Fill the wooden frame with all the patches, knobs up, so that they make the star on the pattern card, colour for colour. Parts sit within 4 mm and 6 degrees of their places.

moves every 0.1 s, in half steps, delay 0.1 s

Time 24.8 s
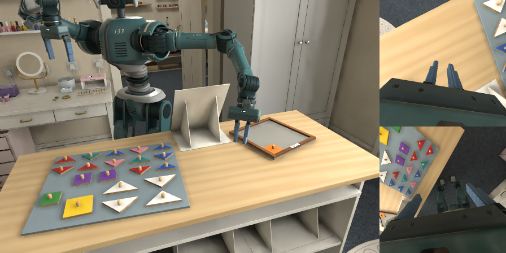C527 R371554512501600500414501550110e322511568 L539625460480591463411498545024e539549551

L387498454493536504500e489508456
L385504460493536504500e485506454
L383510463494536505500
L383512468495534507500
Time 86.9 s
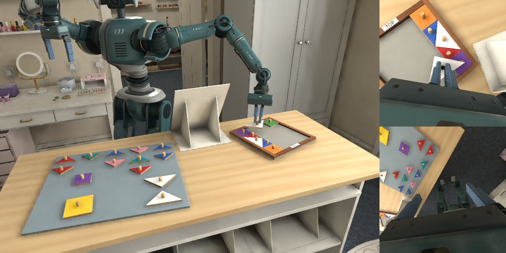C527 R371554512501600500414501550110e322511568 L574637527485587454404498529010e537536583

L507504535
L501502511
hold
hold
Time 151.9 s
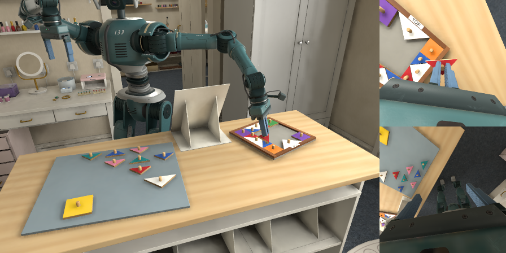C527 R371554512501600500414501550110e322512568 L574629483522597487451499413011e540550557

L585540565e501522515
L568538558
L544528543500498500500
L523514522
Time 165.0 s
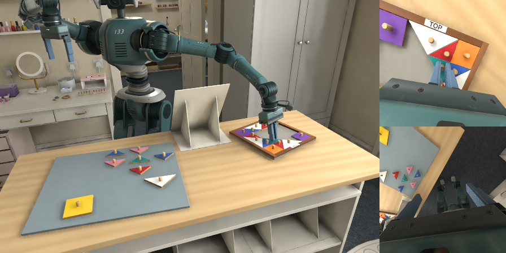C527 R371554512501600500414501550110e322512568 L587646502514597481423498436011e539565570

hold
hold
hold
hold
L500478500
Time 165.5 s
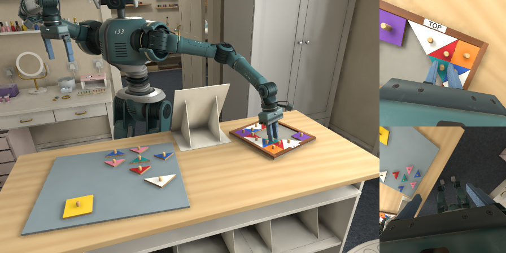C527 R371554512501600500414501550110e322512568 L587646502514597480423498436024e539565570

L497458499502500499500
L477454489505502502500
L454460476511506508500e503480489
L432458463514510513500
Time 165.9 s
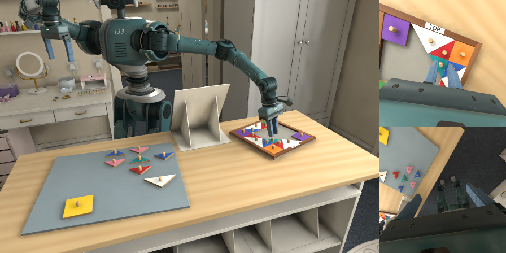C527 R371554512501600500414501550110e322512568 L586641502514597481423499436024e539561571

L417454457516510514500
L407456455518510513500
L402460453517512511500e501482454
L401468456516512510500e499490458
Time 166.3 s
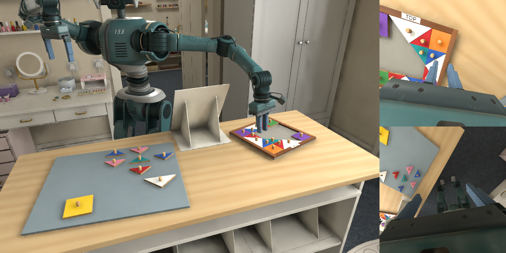C527 R371554512501600500414501550110e322512568 L569630493504600492419499442024e540555565

L402474458514512511500e497492454
L397484461513510509500e495494451
L392490461511510508500e493496452
L391500463509510504500
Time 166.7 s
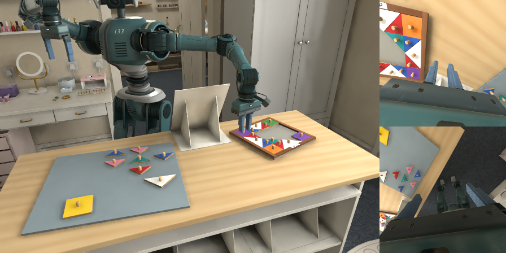C527 R371554512501600500414501550110e322512568 L548624484498600503414499449024e540554556

L393506467506512504500
L393510471504512503500
L392512474502510504500
L391512475501510502500
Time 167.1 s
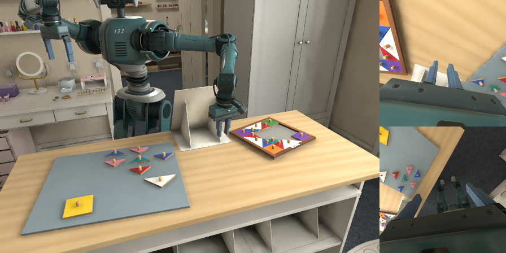C527 R371554512501600500414501550110e322512568 L526625477496600508410500456024e538552545

L392514477500512500500
L392516481500512500500
L390516482498512501500
L391516484496512500500
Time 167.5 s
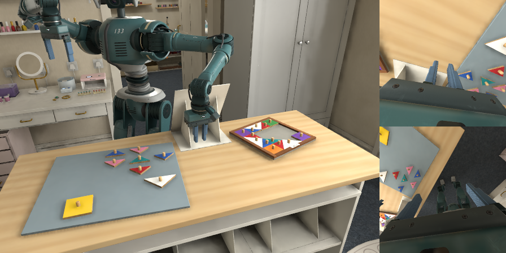C527 R371554512500600500414501550110e322511568 L503628473497600509407500463024e534550533

L391514484495514498500
L390514487493514499500
L392514486493514499500
L389516489491514500500
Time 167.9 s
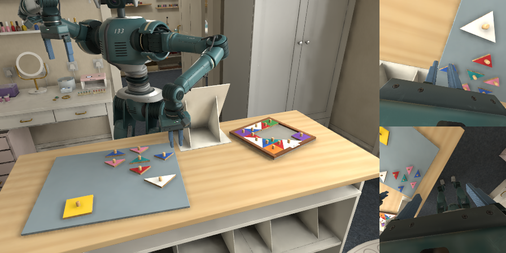C527 R371554512500600500414501550110e322511568 L481631469499600506404501472024e526550520

L390516491490514498500
L389516494487516497500e437498438
L390516496486516498500e432498441
L388514496486516498500e430498446
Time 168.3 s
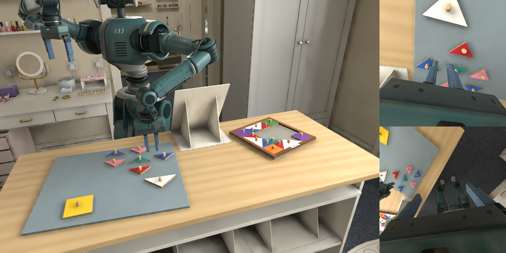C527 R371554512500600500414501550110e322511568 L458635467501600499402501482024e514550507

L392516499484516499500e423504450
L390518500482518500500
L394518503482518500500
L411516503484514499500
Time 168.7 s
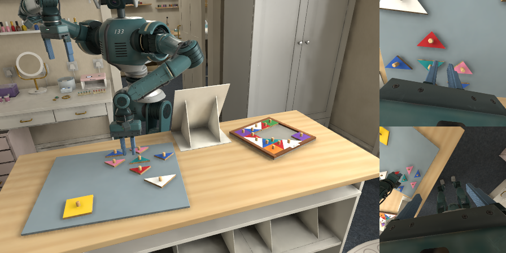C527 R371554512501600500414501550110e322512568 L435638467501599487400501494024e498551496

L437510503487510500500
L466506504492506502500
hold
hold
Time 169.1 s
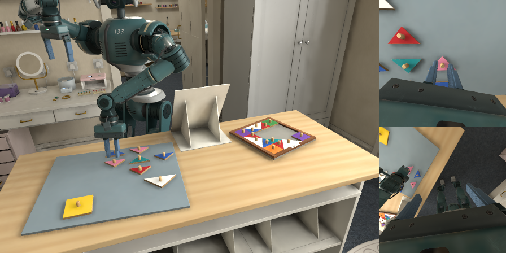C527 R371554512501600500414501550110e322512568 L421640467500597477400501502024e486553492

hold
L500514500
L500526500
L501530502
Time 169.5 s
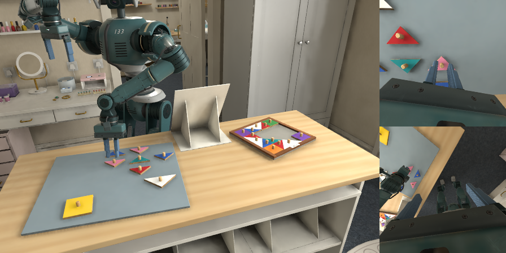C527 R371554512501600500414501550110e322512568 L421641467500597477400500502024e486554492

L502522499500500500476
hold
L500502500
hold
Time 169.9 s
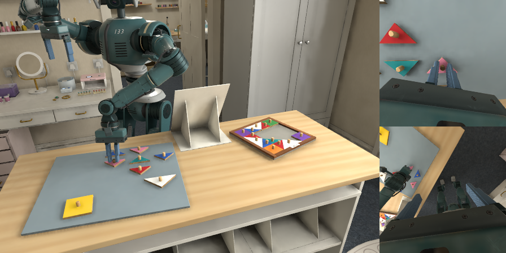C527 R371554512501600500414501550110e322512568 L421646467500597477400500502014e485556491

L500492500
L500470500e504482500
L500450500e512468501
L500460500e510478502
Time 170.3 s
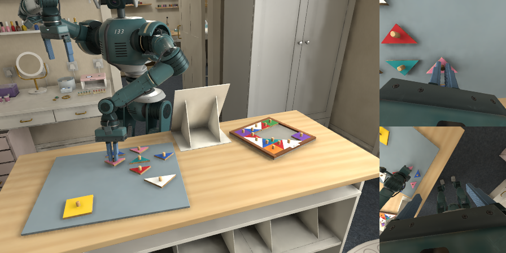C527 R371554512501600500414501550110e322512568 L421643467500597477400500502011e486554491

hold
hold
hold
L528498488500508500500
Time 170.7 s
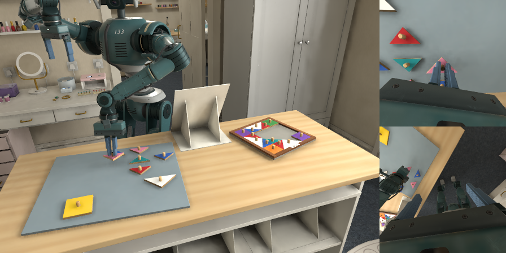C527 R371554512501600500414501550110e322512568 L421638467500597477400500502011e487552492

L557494475500518500500
L586492465500528500500
L601492464500532500500
L610492464500534500500
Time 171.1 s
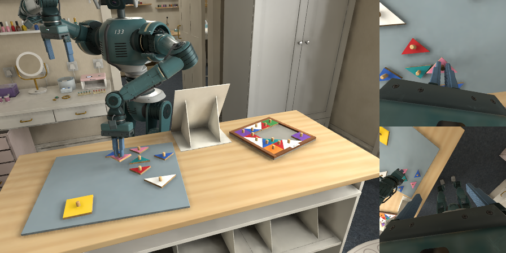C527 R371554512501600500414501550110e322512568 L431637463497597478401500514011e497551495

L610492464497536499500e581490553
L609492467497536499500
L609492471499536498500
L612492474499536498500
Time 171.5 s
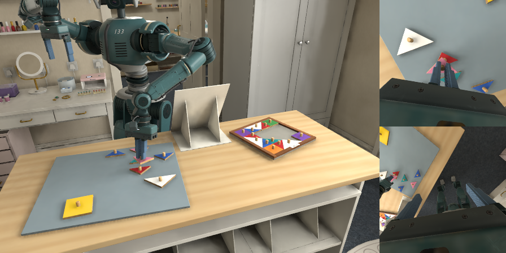C527 R371554512501600500414501550110e322512568 L451636457492597478406500535011e514549506

L614492478499536498500
L614494482499536498500
L615494484499536498500
L614494487499536498500
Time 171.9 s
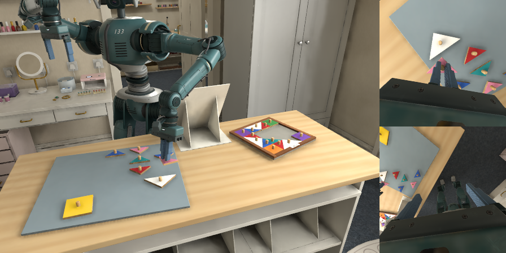C527 R371554512501600500414501550110e322512568 L477634452487597481420501560011e524550518

L616494490501536497500
L614494495502536499500
L615494502502536499500
L616496508499536498500
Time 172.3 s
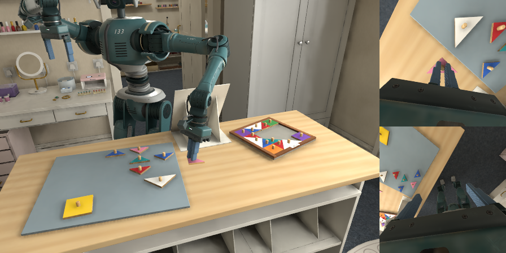C527 R371554512501600500414501550110e322512568 L501633449482597486438500578011e529551524

L615496513499536498500
L614496525499536498500
L612498535502538499500
L606500549502536499500e506508517
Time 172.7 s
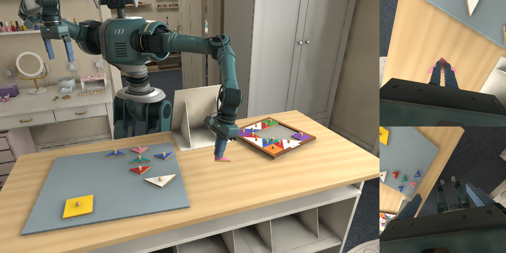C527 R371554512501600500414501550110e322512568 L522632452479597489457501590011e531551528

L601500561502536499500e511510526
L589502573500534500500e517508538
L583504583500534500500e519504542
L571506592500534500500e521504554
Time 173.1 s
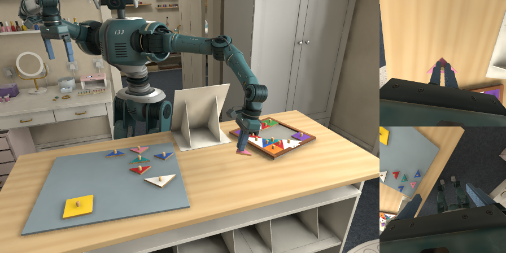C527 R371554512501600500414501550110e322512568 L545632465476597496484501599011e533552533

L566508599502534499500e521506559
L557508603502532499500
L552510606502530499500
L547510611500530500500
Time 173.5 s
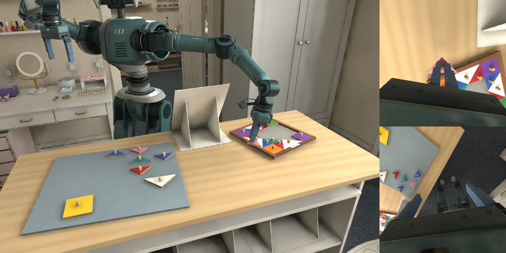C527 R371554512501600500414501550110e322512568 L559634484476597501508501600011e538553545

L544510608501532502500
L540512610503532501500e509502561
L538514609502530499500e506502564
L529510588500524500500e504504552
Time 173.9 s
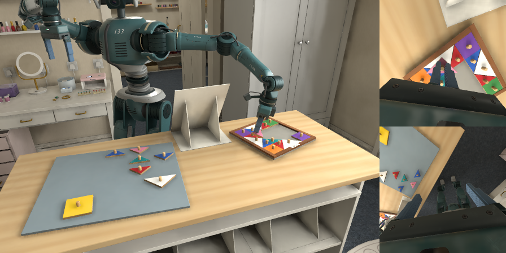C527 R371554512501600500414501550110e322512568 L569636507477597506530501595011e540552559

L522506565500518500500
L511504535
L504502512502504499500
hold
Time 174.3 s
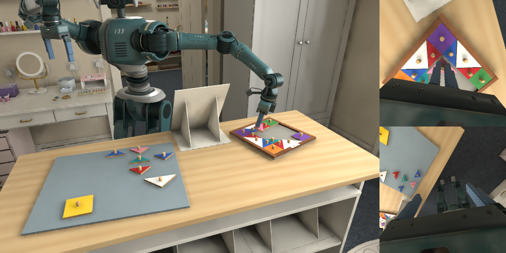C527 R371554512501600500414501550110e322512568 L573638522478597509542502591011e540553568

hold
L500518500
L498536501
L499538498
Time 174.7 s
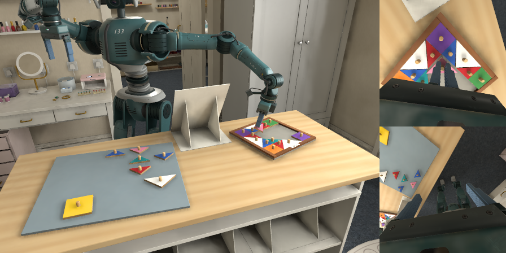C527 R371554512501600500414501550110e322512568 L573639522478597510543501590011e540553567

L500528500
L496516500
L494510501
L496506500
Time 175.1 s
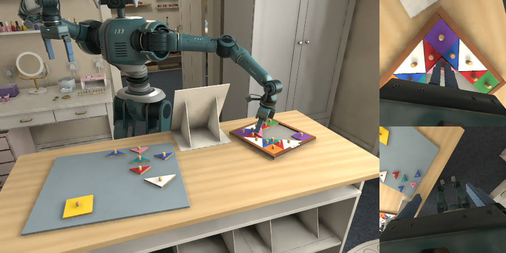C527 R371554512501600500414501550110e322512568 L573645522478597509543501590011e540556565

L498504501500500500513
hold
hold
hold
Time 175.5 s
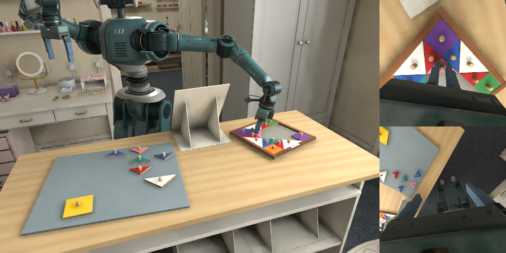C527 R371554512501600500414501550110e322512568 L572646522478597509543501590020e540557565

hold
hold
L500478500
L495460496
L480458479503504505500
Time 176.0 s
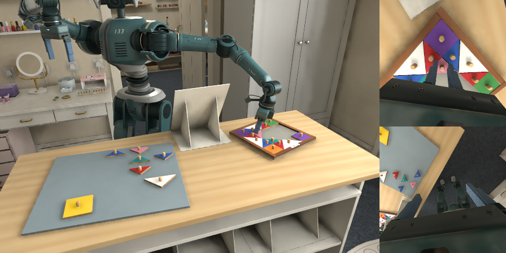C527 R371554512501600500414501550110e322512568 L572645522478597509543501590024e540556566

L462468456505508511500
L445468432508512516500
L435466421512514519500e493504434
L427464418513514520500e490504422
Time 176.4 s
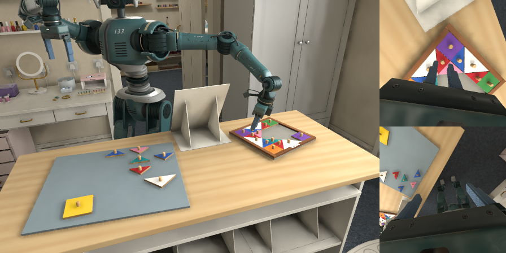C527 R371554512500600500414501550110e322512568 L565637514473595514548501588024e540552561

L422468418513514520500e484504416
L417476421513514520500e478500413
L414484427512512519500e475502416
L406492434512510514500
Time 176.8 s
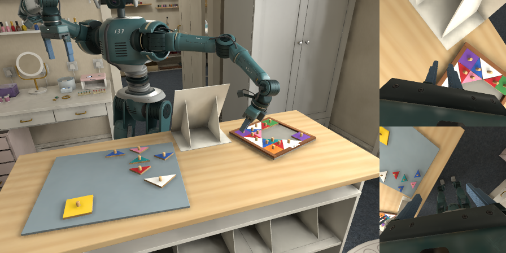C527 R371554512500600500414501550110e322512568 L550630497461589526556501583024e537553544

L401502443510508511500
L395510453507508510500
L395516462505506509500
L392518470
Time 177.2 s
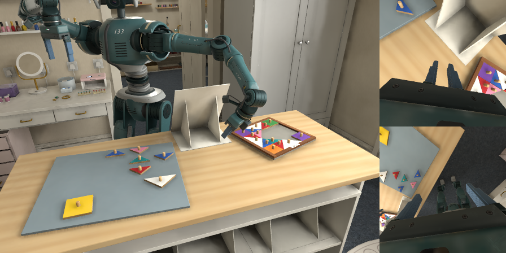C527 R371554512501600500414501550110e322512568 L529630485456583535562500578024e532552530

L387520477502502504500
L388518483
L387518486
L387518490
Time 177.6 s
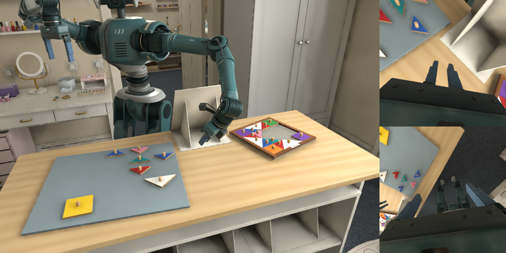C527 R371554512501600500414501550110e322512568 L506634480455581538564500577024e528551524

L388518496499500503500
L384518501
L390516504
L409512506
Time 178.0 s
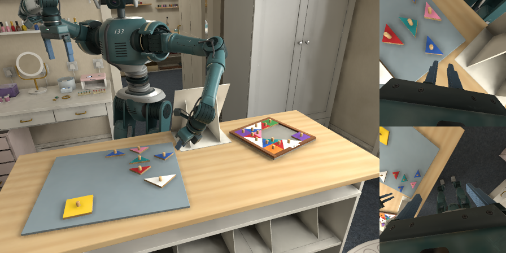C527 R371554512501600500414501550110e322512568 L482637479454580538564500577024e524551518

L436508506
L466504504
L489502501
hold
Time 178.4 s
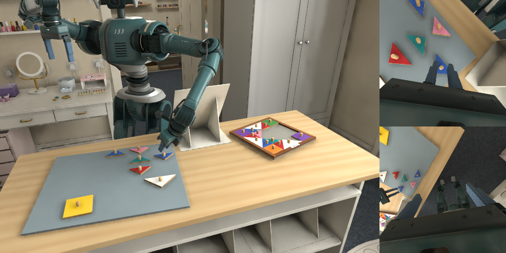C527 R371554512501600500414501550110e322512568 L468639480454581538564500577024e521552514

hold
L502512499
L502526499
L501528502
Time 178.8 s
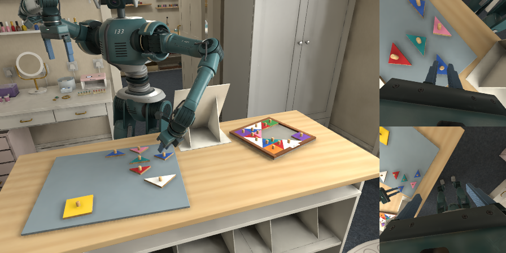C527 R371554512501600500414501550110e322512568 L468641480454580538564500577024e520552513

L501522502500500500476
hold
hold
hold
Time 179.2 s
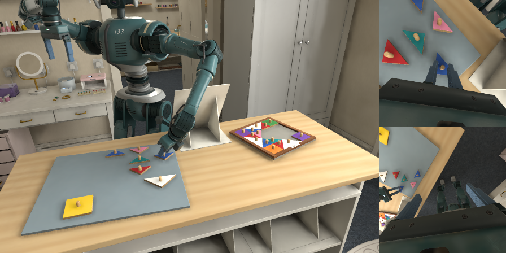C527 R371554512501600500414501550110e322512568 L468645480454580538564500577024e518553511

L499494498
L499470498
L500450500
L500460500
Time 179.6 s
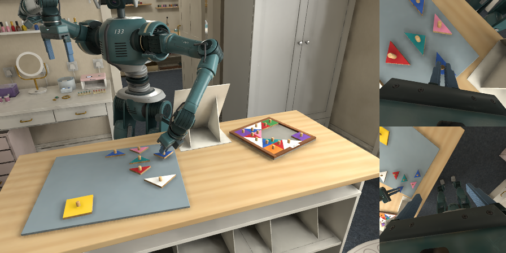C527 R371554512501600500414501550110e322512568 L468642480454580538564500577011e519553512

hold
hold
hold
L519490488500490500500
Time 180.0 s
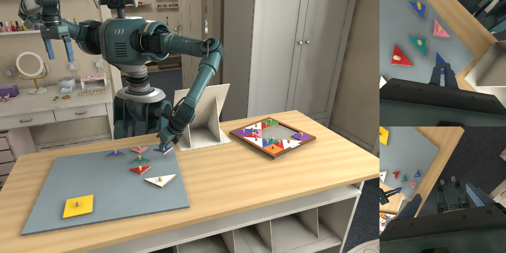C527 R371554512501600500414501550110e322512568 L468637480454581538564500577010e522552515

L537478476500478500500
L556470465500468500500
L563468461500464500500
L569466460500460500500
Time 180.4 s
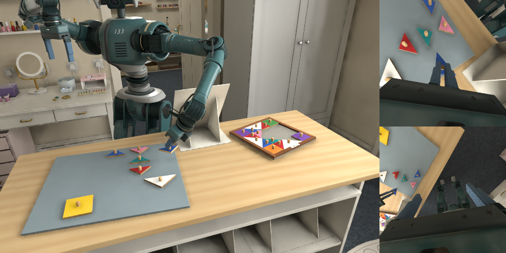C527 R371554512501600500414501550110e322512568 L476633474449581530550500587010e525551519

L569466463499460498500
L569468467499460498500
L569470472500460500500
L569474476500462500500
